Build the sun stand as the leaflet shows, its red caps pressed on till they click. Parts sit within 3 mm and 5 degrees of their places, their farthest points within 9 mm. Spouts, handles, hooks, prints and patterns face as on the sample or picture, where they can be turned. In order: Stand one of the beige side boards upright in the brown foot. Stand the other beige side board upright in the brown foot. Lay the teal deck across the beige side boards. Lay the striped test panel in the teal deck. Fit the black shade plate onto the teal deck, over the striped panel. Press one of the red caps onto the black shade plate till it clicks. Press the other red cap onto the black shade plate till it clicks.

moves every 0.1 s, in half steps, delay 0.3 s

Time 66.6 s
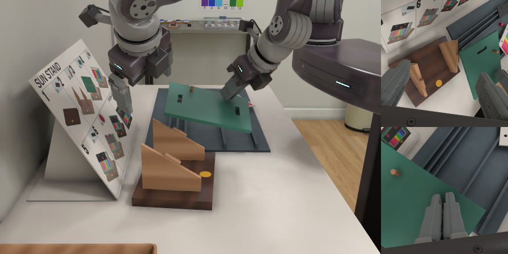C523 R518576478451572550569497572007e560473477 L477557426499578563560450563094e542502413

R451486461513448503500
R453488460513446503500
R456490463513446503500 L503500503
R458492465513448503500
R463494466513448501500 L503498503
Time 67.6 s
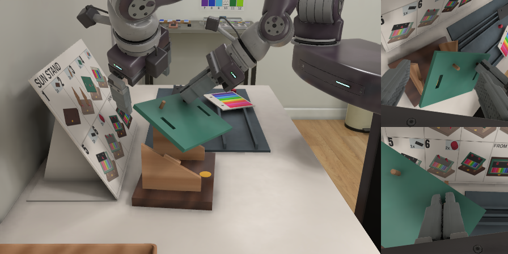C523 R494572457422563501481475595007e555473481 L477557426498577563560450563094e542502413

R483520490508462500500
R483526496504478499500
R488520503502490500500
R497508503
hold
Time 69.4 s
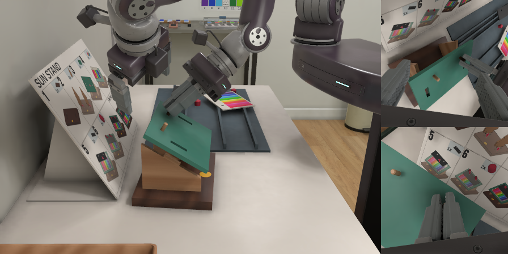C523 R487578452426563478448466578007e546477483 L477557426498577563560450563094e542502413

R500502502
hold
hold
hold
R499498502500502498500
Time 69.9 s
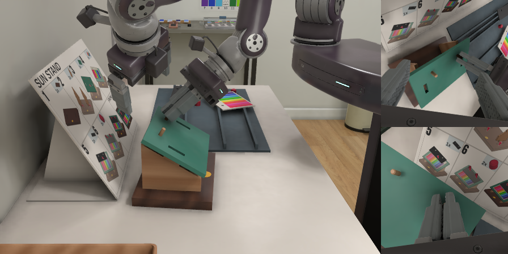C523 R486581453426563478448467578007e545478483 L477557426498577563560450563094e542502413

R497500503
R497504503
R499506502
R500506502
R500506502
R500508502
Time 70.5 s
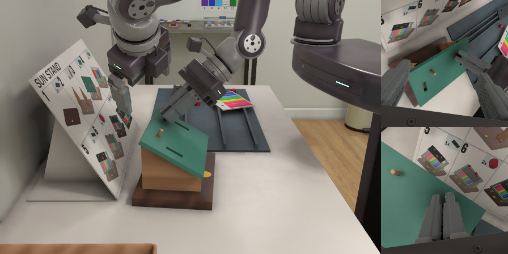C523 R485582453426564478448467579007e544479483 L477558426498577563560450563094e542502413

R500508502
R500508502
R500510502
hold
hold
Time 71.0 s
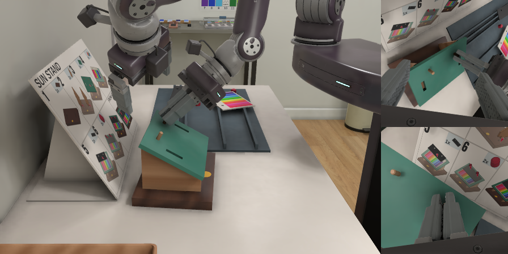C523 R485583453426564478448468579007e543480483 L477557427498577563560450563094e542502413

R502498501500500500500
hold
hold
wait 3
R502498501502500500511
hold
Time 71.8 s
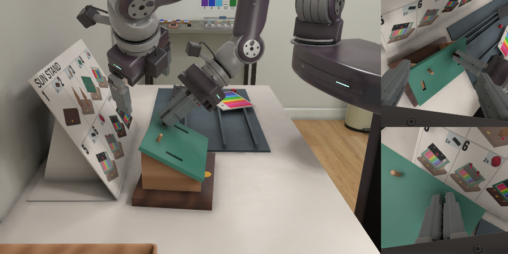C523 R485584453426564478448468579007e543481482 L477557426498577563560450563094e542502413

hold
hold
R503494503
R511482501
R521476495
R532484478
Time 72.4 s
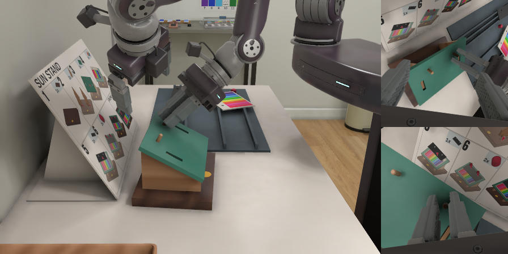C523 R485583453426564478448467579018e543480482 L477557426498577563560450563094e542502413

R538498462
R538516452
R530526454
R513530470
R501526487
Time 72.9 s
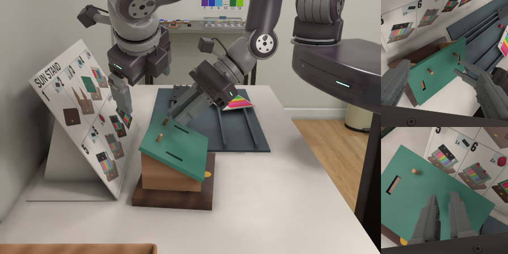C523 R493582446426564478448467579018e550479478 L477557426498577563560450563094e542502413

R498514499
hold
R500498502
hold
hold
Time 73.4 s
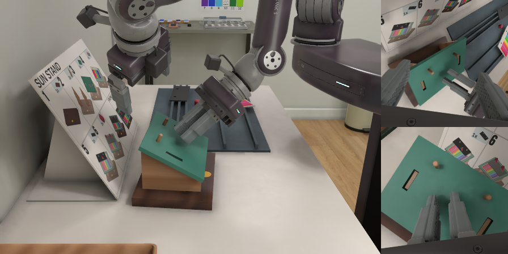C523 R494587442426564478448467579018e550485474 L477557426498577563560450563094e542502413

R499500502
R497502503498500500500
R496504501
R498504500498500500500
R500506502
R500510502
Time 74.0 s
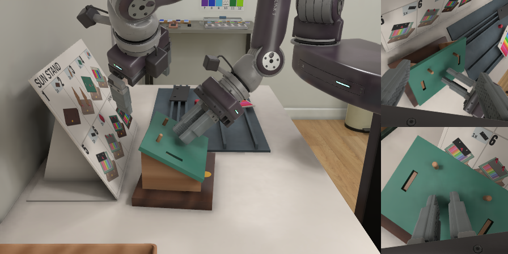C523 R493588442426564478448467579018e549485473 L477557426498577563560450563094e542502413

R500510502
R499510502
R499512502
R499516502
R499520502
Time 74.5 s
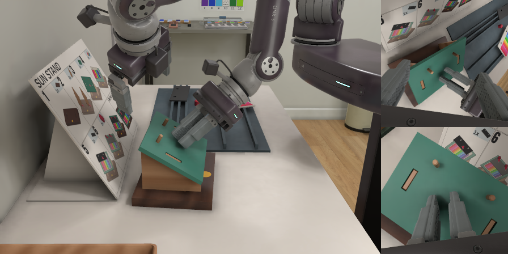C523 R493590442426563478448467579018e548487473 L477557426498577563560450563094e542502413

R499526502
R497530503
R497534505
R498502500500500498500
R499502502501500496500 L496502499
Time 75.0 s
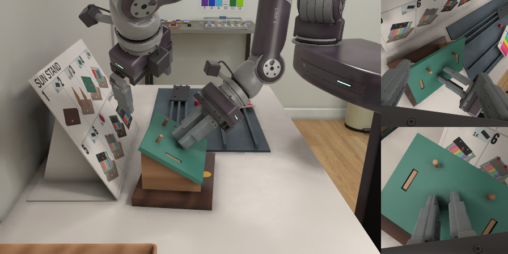C523 R493590442424561477449467580018e548489472 L478557427498578563560451563094e542502413

hold
hold
hold
hold
R510490506501498496500
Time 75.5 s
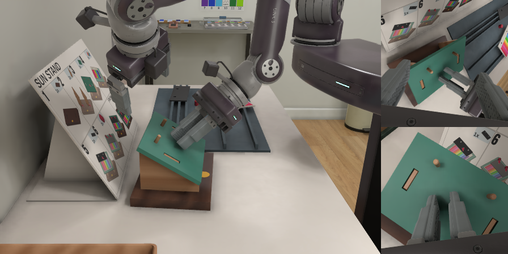C523 R492590441425562478449467579018e548488472 L477558426498577563560450563094e542502413

R520476507
R531458507
R539450507
R534456506
R526466504
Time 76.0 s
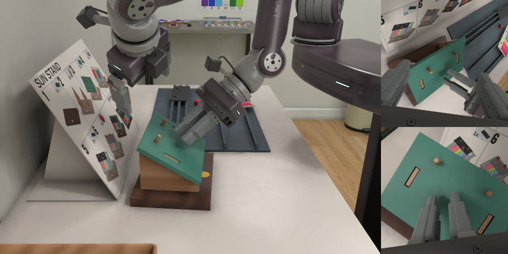C523 R496586442427564477448468579018e551483474 L477558426498577563560450563094e542502413

R513480503
hold
hold
hold
B500499500
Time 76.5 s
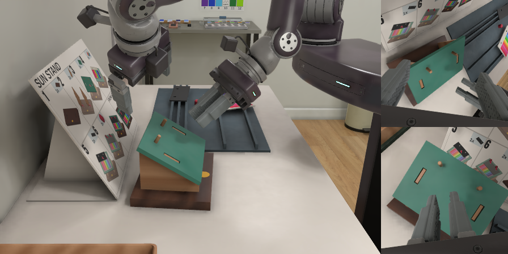C523 R501579443426564477448468579018e556477477 L477558426498577563560450563094e542502413

B496494500
B489484500
B482472500
B475461499
B470453499
B467448499
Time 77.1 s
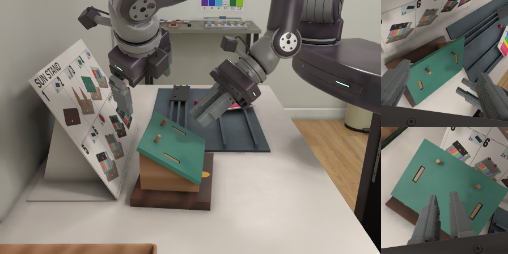C523 R502579447427564478448467579018e558476484 L478558430498577564560450562094e544501420

R502500501 B467446500
B467448500
B470452500
B474460499
B480469499
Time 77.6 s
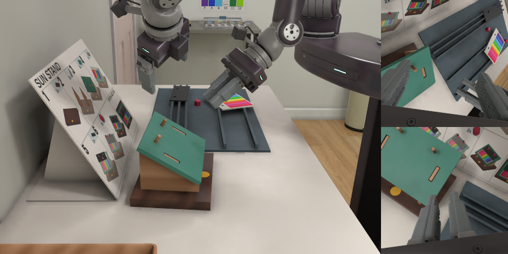C523 R511579477426564477448468579018e567477514 L487557461498577563560450562094e553502450

B488481500
B495492500
hold
hold
hold
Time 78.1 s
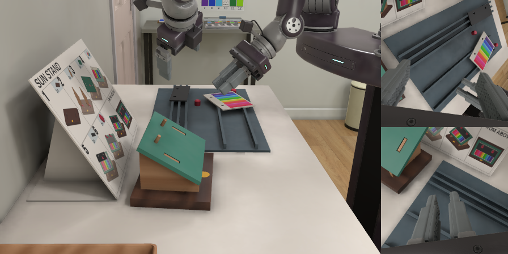C523 R517579497426564477448468579018e572477530 L493557481498578563560451563094e557502466

hold
hold
hold
hold
hold
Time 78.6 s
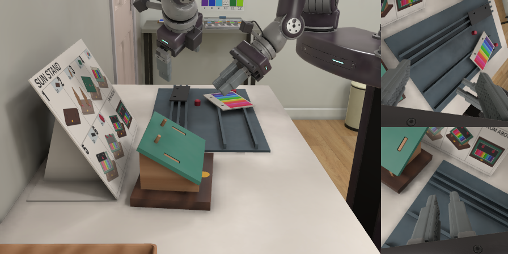C523 R517579496426564478448468579018e572477529 L493558479498577563560450562094e558502466

hold
R503498505500500500540
R517498520500500500540
R532500537501500498540
R547502563504504484540
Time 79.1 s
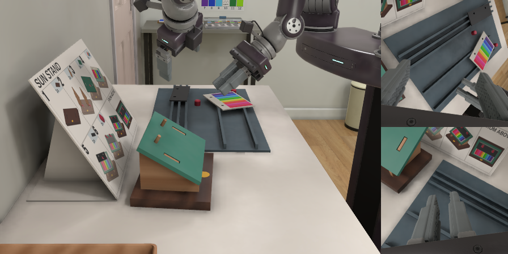C523 R517579496426564478448468579018e572477530 L493558479498577563560450562094e558502466

R555502581507506469536
R552502594510508458500
R545504598510508450500
R538504602507508445500
R532500603503506446500
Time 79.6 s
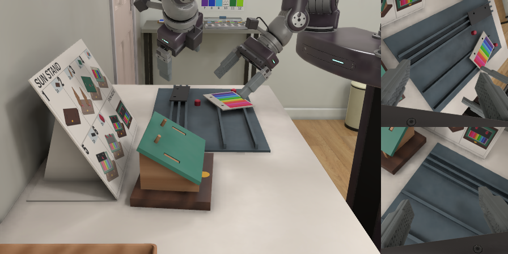C523 R527579510436574482446473579094e575468539 L493558479498577563560450562094e558502466

R527498607497506445500
R526498611493506446500
R522500614489506447500
R518500611483504449500
R512500606478504452500
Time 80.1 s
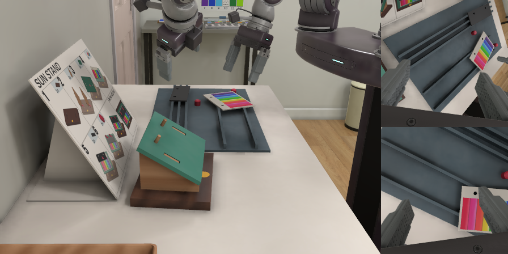C523 R536579535476596485443498582094e571459562 L493558479498577563560450562094e558502466

R507500603474504453500
R502500598470506456500
R499500593467506459500
R496502583464506462500
R494504576459506467500
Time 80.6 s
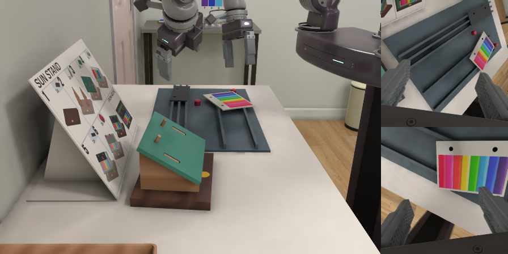C523 R539579562518592466454538580094e558464584 L493558479498577563560450562094e558502466

R491506564456508472500
R487508555454508474500
R486512543451510477500
R484516533450512482500
R482520519449512486500
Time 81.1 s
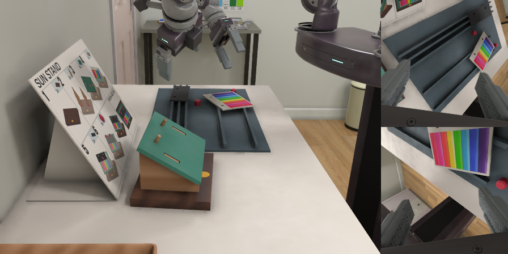C523 R537580581539565434476576561094e543484609 L493558480498578563560450562094e558502466

R482520509452512489500
R486518501459512494500
R492514500470510497500
R498508499483506498500
R500502498
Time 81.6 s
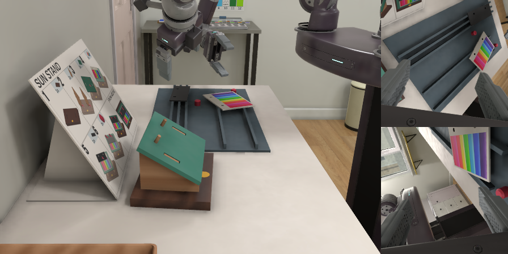C523 R532584588538525411493597524094e537511623 L493558480498578563560450563094e558502466

hold
hold
hold
hold
R503496497
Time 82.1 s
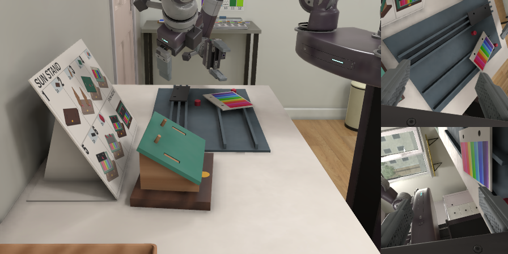C523 R530586588535514407495599514094e537516624 L493558480498578563560450562094e558502466

R503496495
hold
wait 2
R502514493500500500463
R500532485
R500544482502500501500
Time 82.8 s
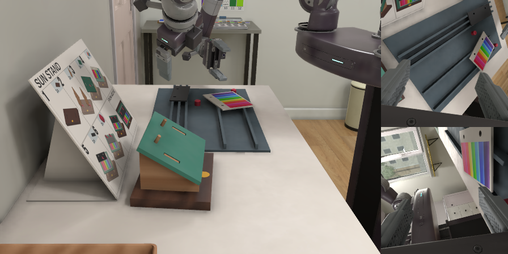C523 R531586587535515407495599514094e537516624 L493558480498578563560450562094e558502466

R498546482
R498542482
R500536484
R502520491
hold
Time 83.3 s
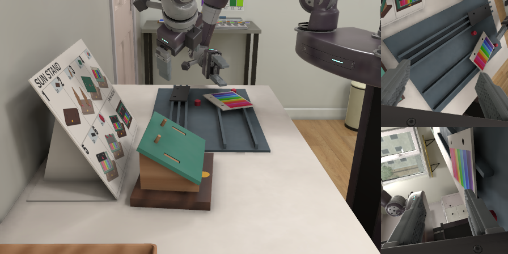C523 R530596583535515408494599514057e534525622 L493558480498578563560450562094e558502466

R502498500
hold
R501500498
R504502493
R509504485
R510504481
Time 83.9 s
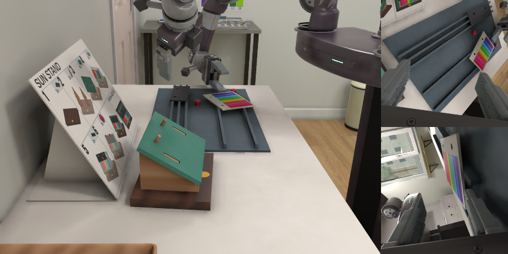C523 R530599582535516408494599515057e534527622 L493558480498578563560450562094e558502466

R509504479
R509502479
R509502479
R511502479
R511500479
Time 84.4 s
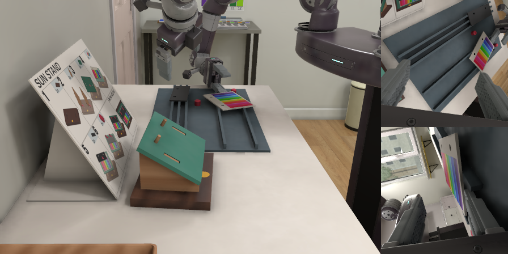C523 R531601578535516408494599515057e533527620 L493558480498578563560450562094e558502466

R510500481
R508500484
R505500488
hold
hold
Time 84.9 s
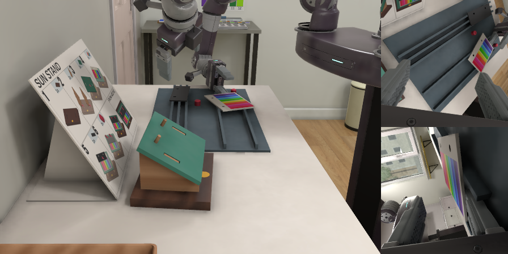C523 R534601573535516408494599515057e532527617 L493558480498578563560450562094e558502466

R502498500502500500460
R502498500502500500460
R502498500500500500460
hold
hold
hold
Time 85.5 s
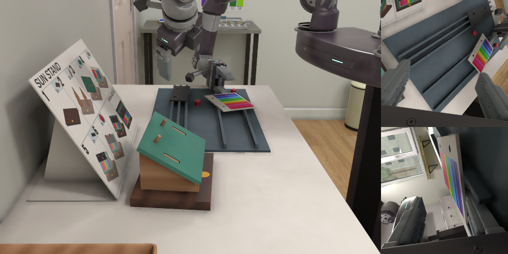C523 R534602572535516408495599515057e532526617 L493558480498578563560450562094e558502466

R504498499500500500468
hold
hold
hold
R501496498
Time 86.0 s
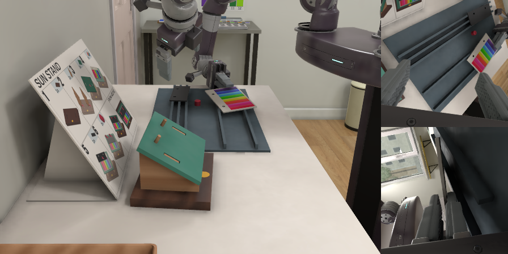C523 R534602572535516408495599515003e532527617 L493558480498578563560450562094e558502466

R501478498
R502460500
R502450500
R502454500
R502470500
hold
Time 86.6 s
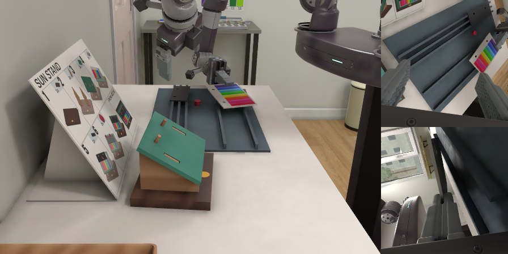C523 R534596572535516408495599515003e533520617 L493558480498578563560450562094e558502466

hold
hold
R496496476499502504500 L507498488496506509500
R492494451498504507500 L514496474491510521500
R485492423496508509500 L519494460487516532500
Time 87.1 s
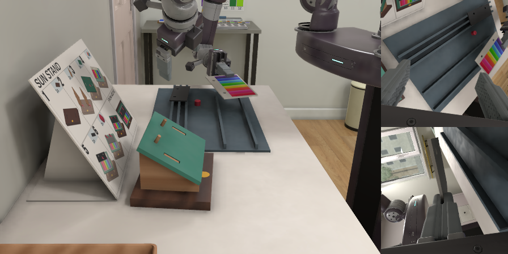C523 R534592572535516408495599515003e533517616 L493558480498578563560450562094e558502466

R480490404495510512500 L522492449484522541500
R478490394493510514500 L526492446482524544500
R476488395493510514500 L525492444480524544500
R476490395493512514500 L524492447481524546500
R475488393493512512500 L522490447481524546500
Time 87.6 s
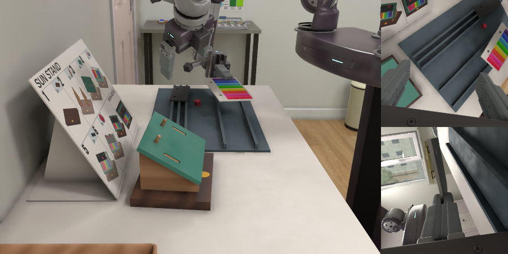C523 R530590555529516406488598513003e529514603 L496557471486582556578475557094e567491465

R475488393493512512500 L524490447480524544500
R476488395493512514500 L524490447480524544500
R476490395493512514500 L522488449482524544500
R476488395493512514500 L522488449482524544500
R476488395493512514500 L523488451480524544500
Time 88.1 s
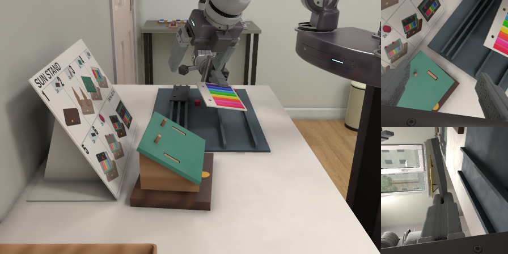C523 R523588528519513403478597509003e527513582 L502555457463580547590518539094e580484462

R476488395493512512500 L523488453482522544500
R476488395493512512500 L519488462486518536500
R476488397493512514500 L514492474490514525500
R476488397493512514500 L507496488493508512500
R476488397493510514500
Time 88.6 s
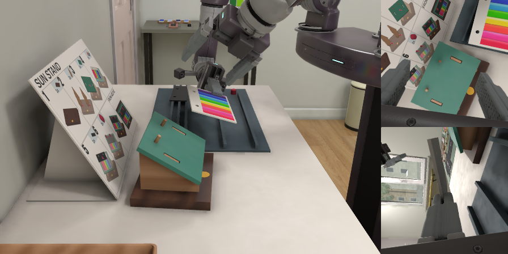C523 R516586500508509401468594506003e529514561 L507552444443569544581557515094e589484458

R476486397493510514500
R476486397493512512500e520520433 L503498503500500500500
R477488399493512512500 Le500504498
R476492405495512512500
R477504432496510509500 L500498502
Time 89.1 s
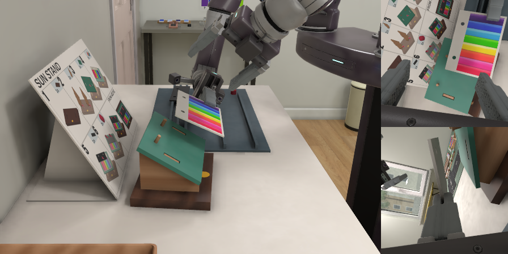C523 R509584473498504400457590504003e535519543 L508552441439566544576564509094e590484458

R478510462498506507500
R488512486
hold
R500498502
hold
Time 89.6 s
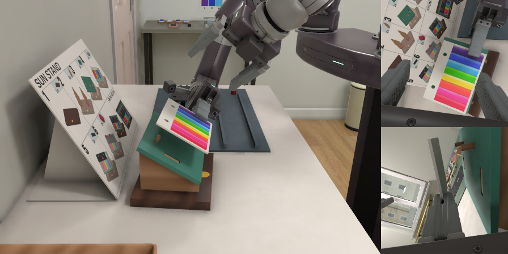C523 R503585455491500400450587505003e538527535 L508552441439566545576564509094e590485458

R500498502498500500500
hold
R499502504
R496510509501498498500
R495516512501496498500
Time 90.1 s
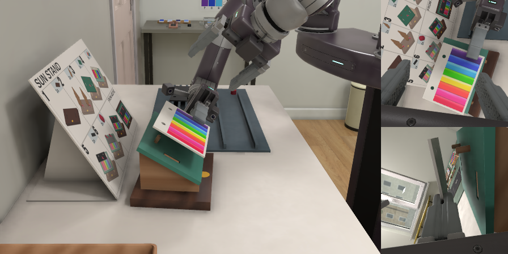C523 R503585454491500400450586504003e538527535 L509552441439566545576564509094e590485458

R493518514501496498500
R497514511
R500506506
R501498504500500500500
hold
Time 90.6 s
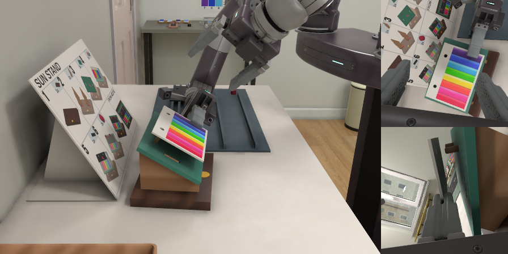C523 R501589456493501400451587504003e537531537 L508552441439566545576564509094e590485458

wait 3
R501498504
hold
hold
R500496502
hold
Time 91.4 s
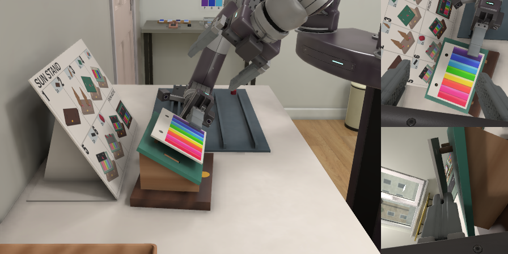C523 R501590457493501400452587504003e536531537 L508552441439566545576564509094e590485458

hold
R500500502500498500500
R500502500502498500500
R498502500508504498500
R499502502512508499500
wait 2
R500500502500500500500 L501498504
